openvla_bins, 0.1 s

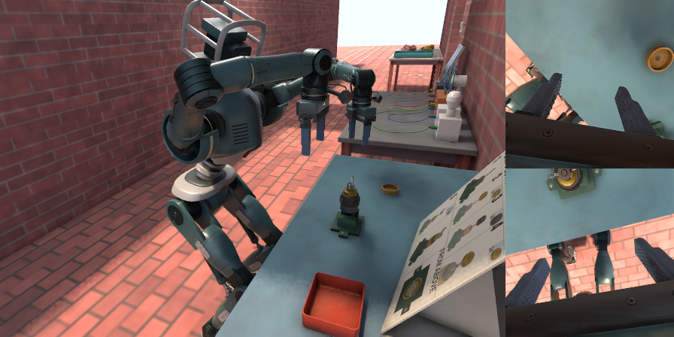R 164 -69 855, 5 91 41, -47 39 -79, 110. L 380 -108 1145, 5 91 40, 32 37 -87, 70. Base. Camera 544, -5 -91 -41

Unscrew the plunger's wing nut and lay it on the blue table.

128 128 128 128 128 128 255 128 128 128 128 128 128 162 143 121 129
